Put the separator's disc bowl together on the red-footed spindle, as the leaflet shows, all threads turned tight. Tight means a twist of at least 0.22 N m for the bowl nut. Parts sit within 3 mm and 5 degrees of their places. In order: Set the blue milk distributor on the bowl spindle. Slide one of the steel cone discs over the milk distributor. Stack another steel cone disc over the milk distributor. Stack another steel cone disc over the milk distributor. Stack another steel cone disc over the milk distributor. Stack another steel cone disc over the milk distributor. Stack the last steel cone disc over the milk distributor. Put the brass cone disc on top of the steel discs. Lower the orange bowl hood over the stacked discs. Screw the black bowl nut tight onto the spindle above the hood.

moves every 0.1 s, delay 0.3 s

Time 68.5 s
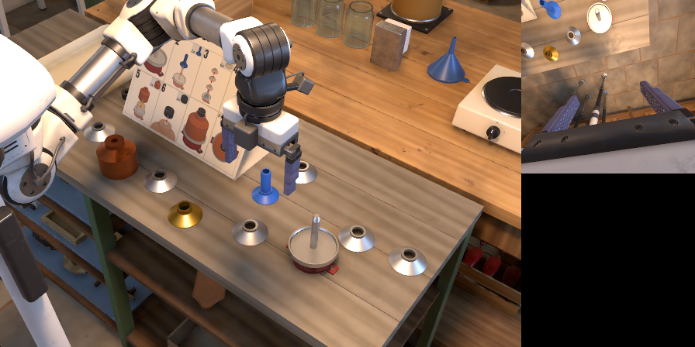C543 R501674433501600500579499439110e453643505

hold
B501497500
B504490500
B508480500
B511471500
B513467500
B513467500
B511472500
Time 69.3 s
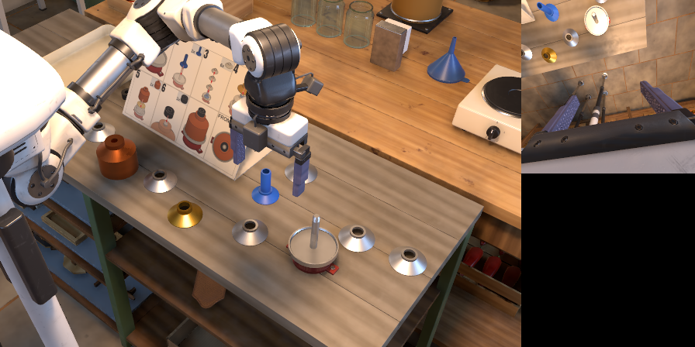C543 R508674431501600500579499439110e460643502

B507480500
B503491500
hold
hold
hold
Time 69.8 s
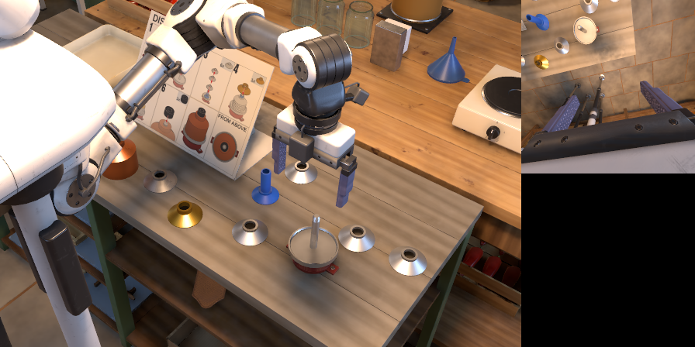C543 R522674427500600500579500439110e474643498

hold
hold
hold
R498505507500500500460
R498511514500500501460
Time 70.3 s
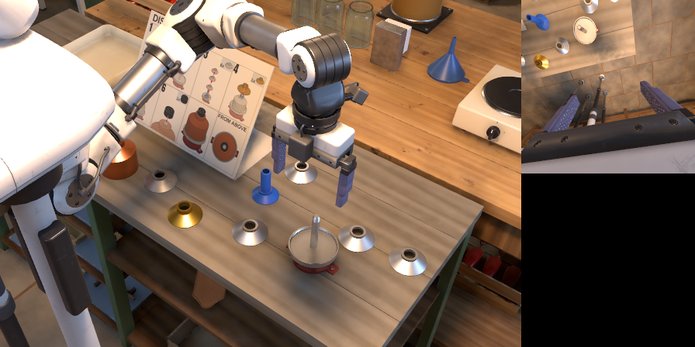C543 R521674427501600500579499439110e473643498

R496518525500500501460
R494524534
R492529540
R492531542501500500460e468514526
R492531543500500500473e462507524
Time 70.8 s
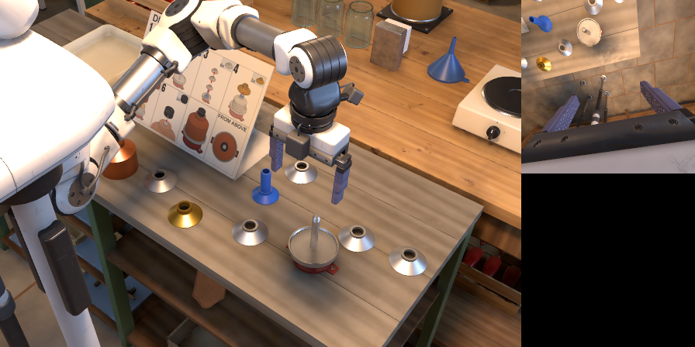C543 R519681437500600500579500439096e468648506

R492531543500500500500e464511522
R492531544
R493532543
R493532543
R492532543
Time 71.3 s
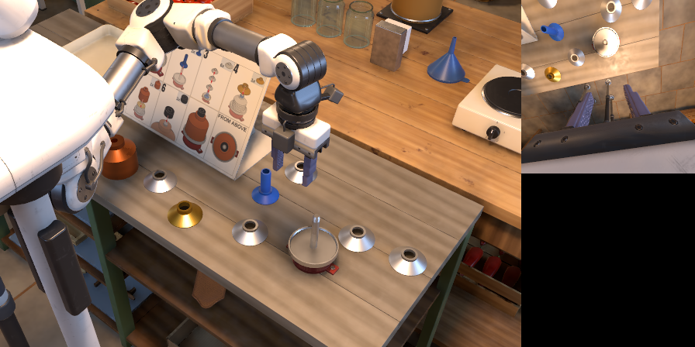C543 R516697459500600500579500439055e450656519

R492531544
R492531543
R492531543
R492532543
R492532543
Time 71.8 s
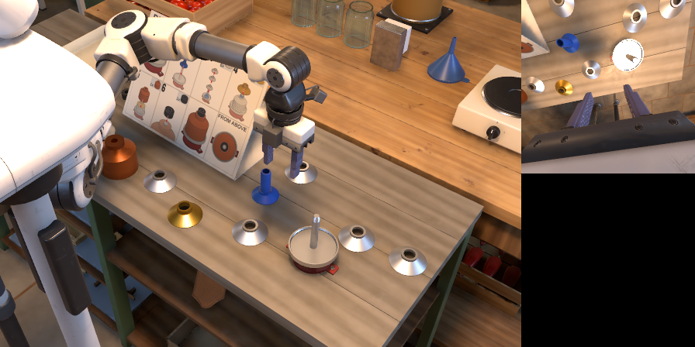C543 R512714482500600500579500439055e434668526

R492532542
R492533542
R493533541
R493534537
R494533531
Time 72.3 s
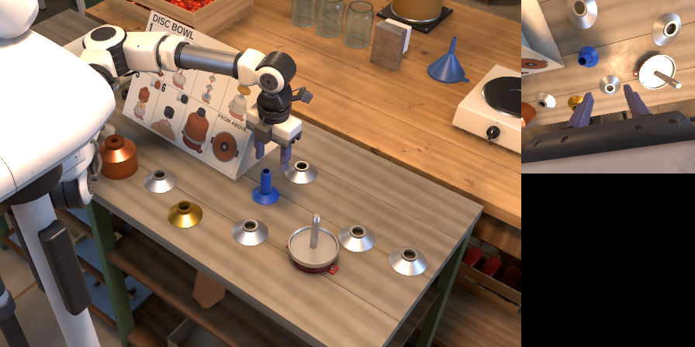C543 R508731504500600500579500439055e421678528

R496527521
R498519511
R499510504
R500504501
R500501500
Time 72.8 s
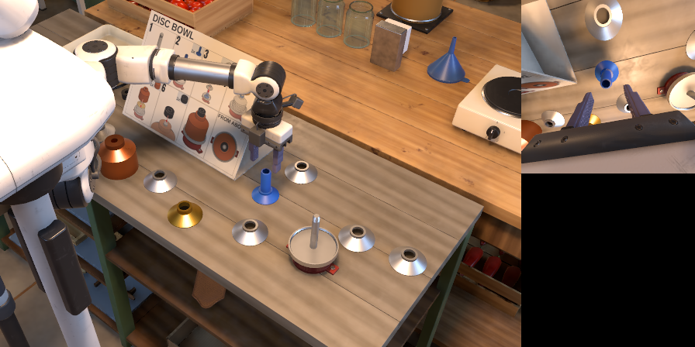C543 R506746518500600500579500439055e416685528

R500500500
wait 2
R501503500500501501485
R502506501
R503508502
R503507502
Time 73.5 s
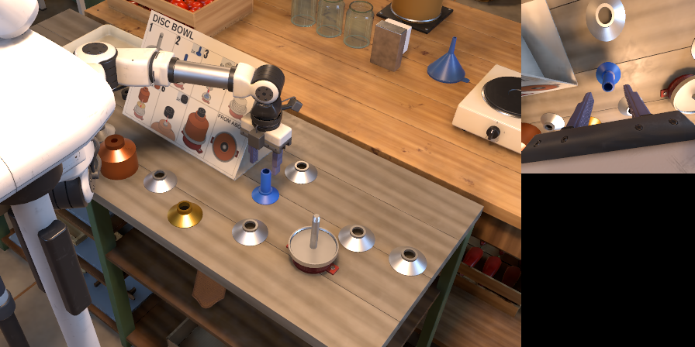C543 R506747519500600500579500439055e416686528

R501505500
hold
hold
hold
hold
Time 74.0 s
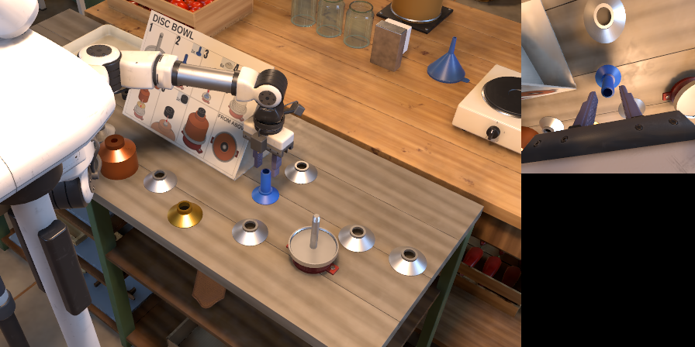C543 R507750519500600500579500438040e418687528

hold
R500509500
R500517500e501511499
R500520500e500513499
R500517500e499510499
R500511500e500507499
hold
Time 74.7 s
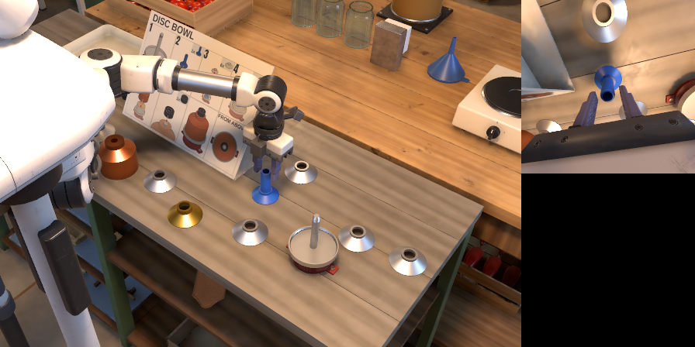C543 R507756519499600500579500438040e418691527

hold
R500500500500500500477
hold
hold
hold
hold
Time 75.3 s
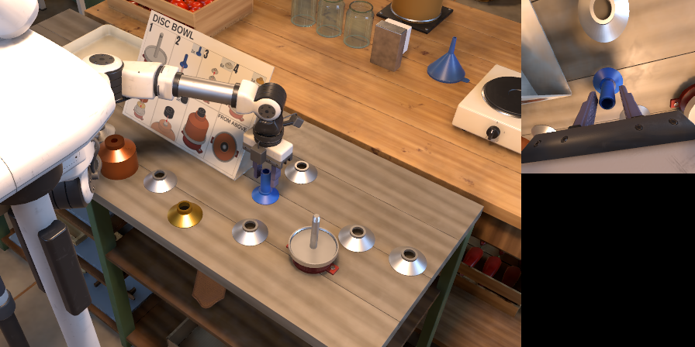C543 R507759519500600500579500438040e418692527

hold
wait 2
R501492499
R502483496
R507474487
R513469476
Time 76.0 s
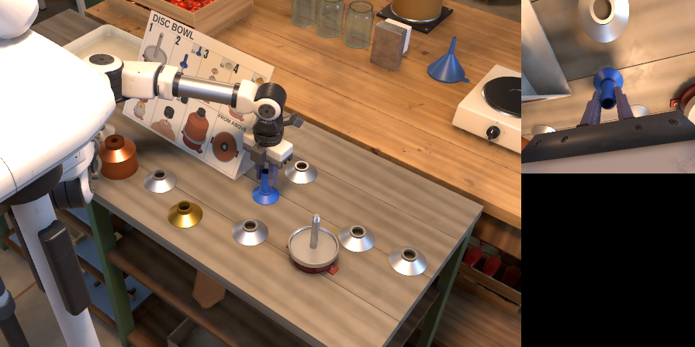C543 R507758519500600500579500438024e418692527

R518466468
R519466464
R520467462
R520468462
R520468461
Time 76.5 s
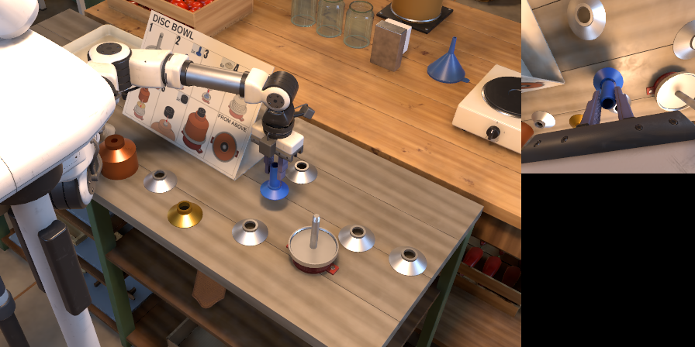C543 R513742506499600500579501438024e426684528

R521468461
R521469461500499500500
R521472461
R521477461
R520484463
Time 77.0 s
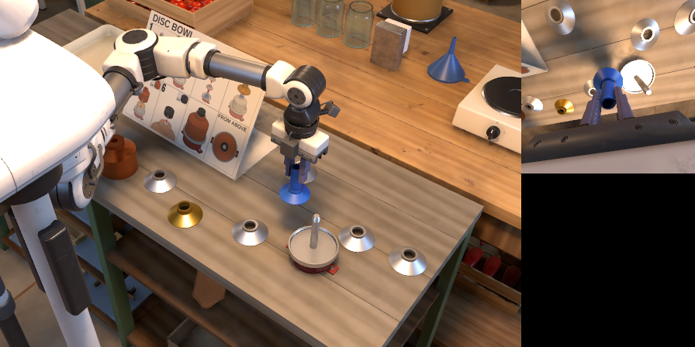C543 R524725486499600500579501439024e443675524

R514497474e523499490
R507507485e511507496
R502509495
R501504499
R500501500
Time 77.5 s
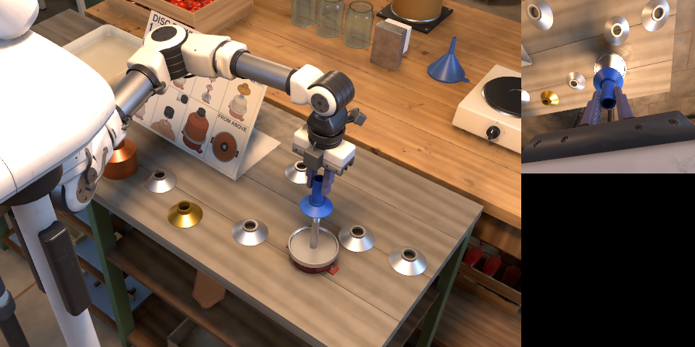C543 R532720470499600500579501439024e457672519

hold
hold
hold
R500508499
R500516499500500499500
R499520499
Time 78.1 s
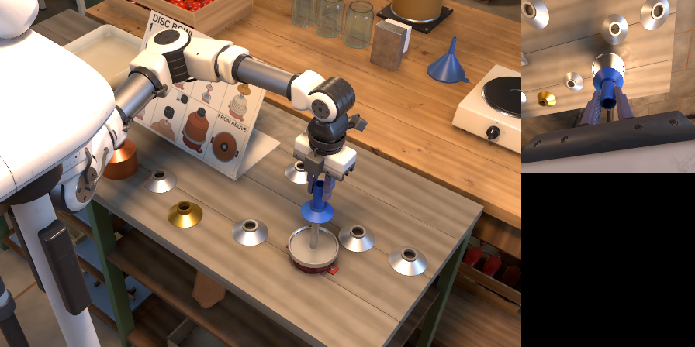C543 R532721470499600500579500439024e458672518

R499518500
R500518499500501500490
R500518500
R500524500
R500531500
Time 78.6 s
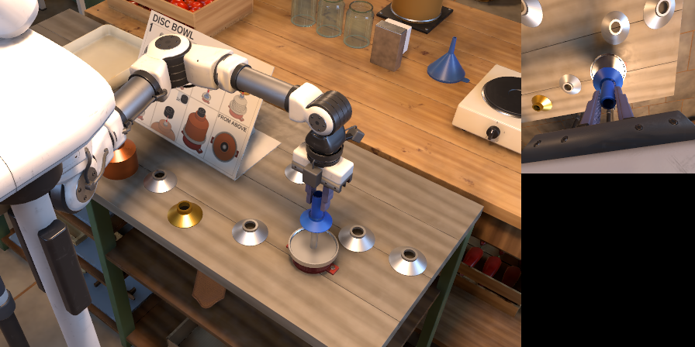C543 R532730470500600500579500439024e457677519

R500534499
R500532499
R499525499
R499516499
R500507498
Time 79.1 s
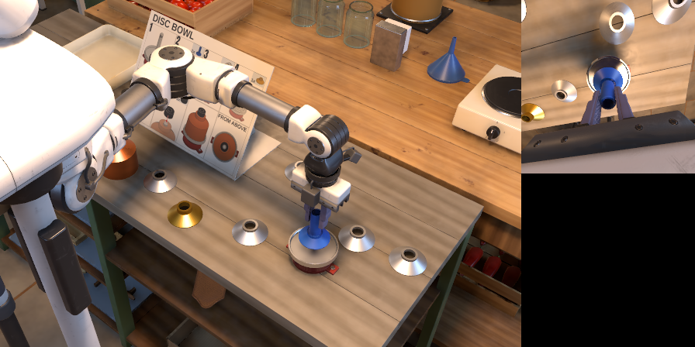C543 R532745470500600500579500438024e457684519

hold
hold
R500502499501500500531
hold
hold
hold
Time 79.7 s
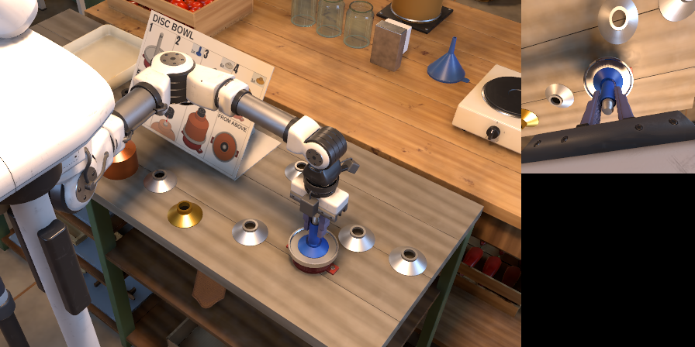C543 R532749470500600500579500438024e457686519

hold
hold
R500495500500500500503
R500488500
R505481503
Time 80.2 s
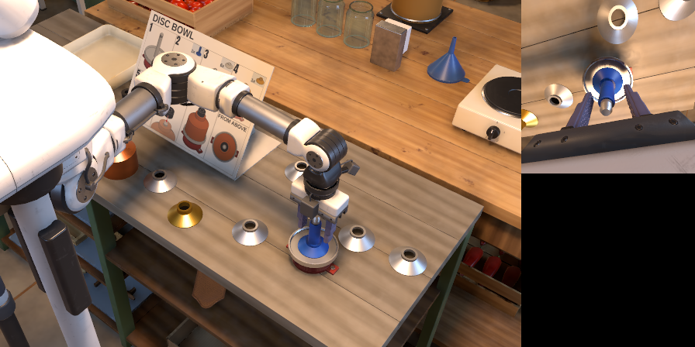C543 R532749469500600500579500438055e457686519

R514477508
R525486514500497500500
R534505519500492500500e516506491
R537522521500489500500
R537531521500487499500
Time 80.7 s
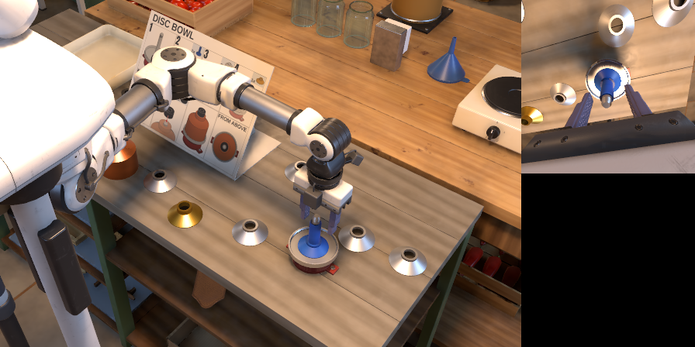C543 R536741472500600500579500439058e460682518

R533533519501487499500
R528534516501488499500
R521530512500492499500
R512525507
R506515503
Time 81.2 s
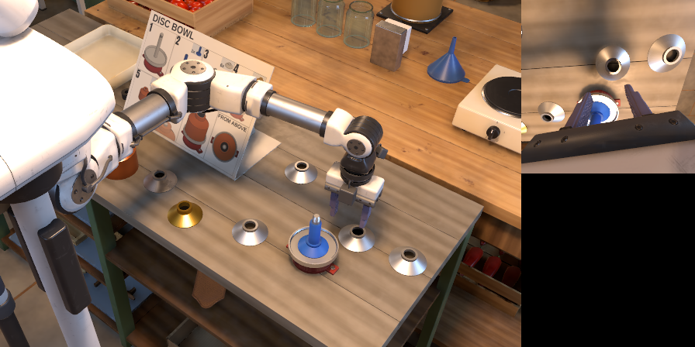C543 R554754482500600500590500456058e470689511

R502507501
hold
R500501500
hold
hold
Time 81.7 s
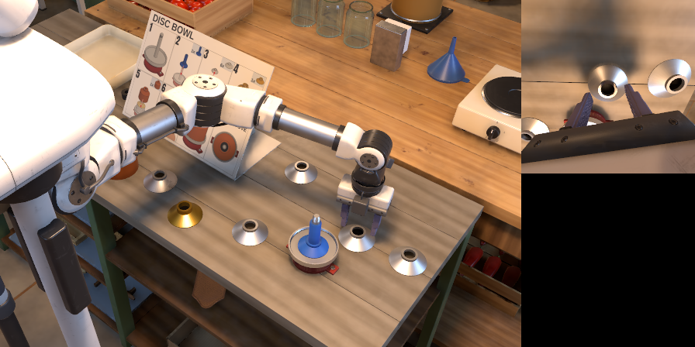C543 R559762484500600500592499461058e473693508

hold
R500504500501500501490
R500508500
R500510500
R499509501
hold
R500502500
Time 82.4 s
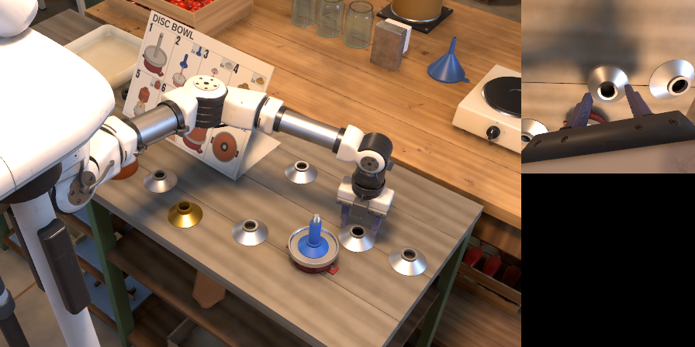C543 R559765484500600501592501461058e473694508

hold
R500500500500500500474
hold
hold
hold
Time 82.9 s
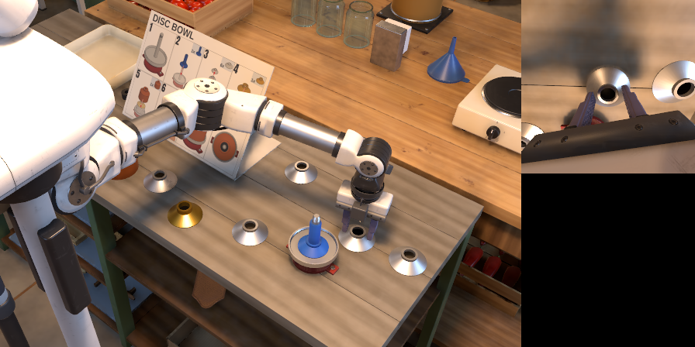C543 R559767485500600501592501461041e473694508

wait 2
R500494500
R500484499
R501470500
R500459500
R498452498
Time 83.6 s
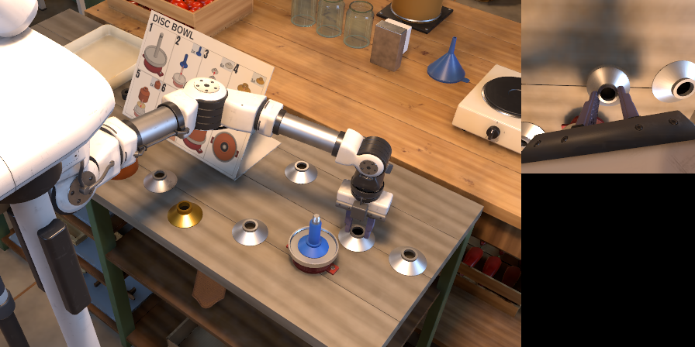C543 R559765485500600501592501461034e473693508

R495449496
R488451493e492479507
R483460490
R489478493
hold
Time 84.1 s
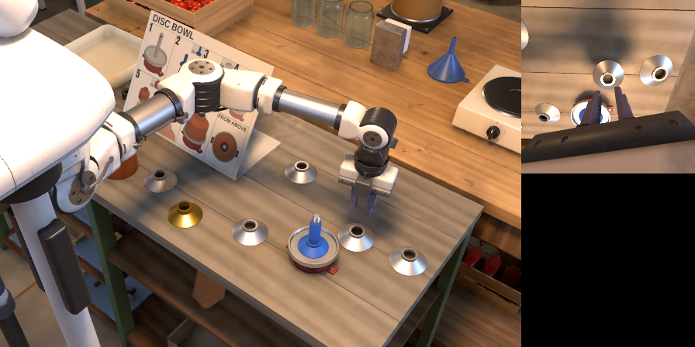C543 R557742483500600501592500461022e471681511

hold
R501509501500500500536
R502518502
R505532504
R507542505
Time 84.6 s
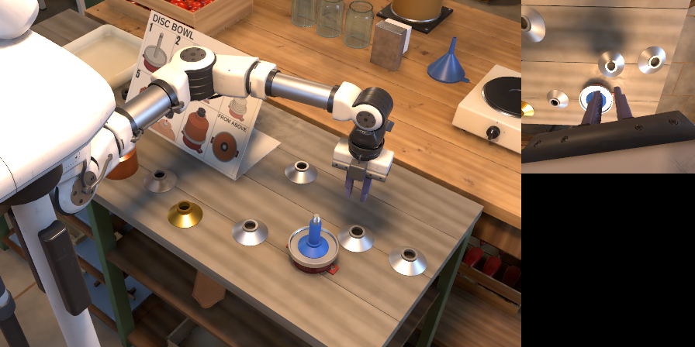C543 R553734481500600501592501461022e469679512

R507548505499500500500
R506547505
R504537504
R502524502
R501512501
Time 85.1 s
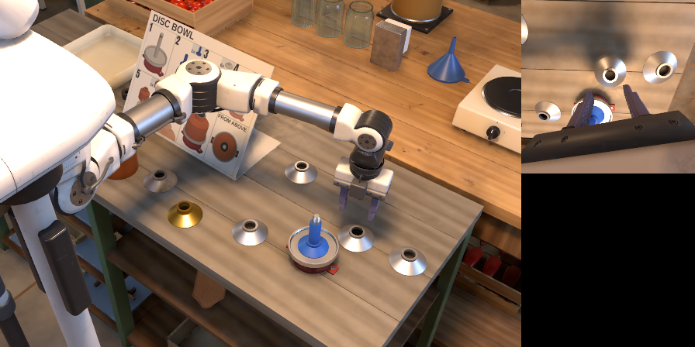C543 R556753483500600500592500461058e471689510

hold
hold
hold
hold
R502504500500500500490
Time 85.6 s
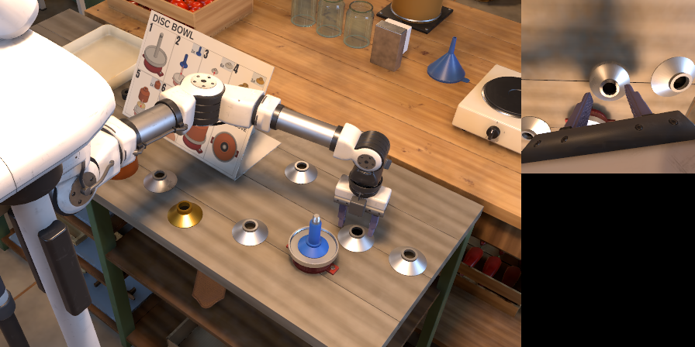C543 R557763484500600500592500461058e472693509

R504509501
R503511501
R501509500
hold
hold
R501500500500500500474
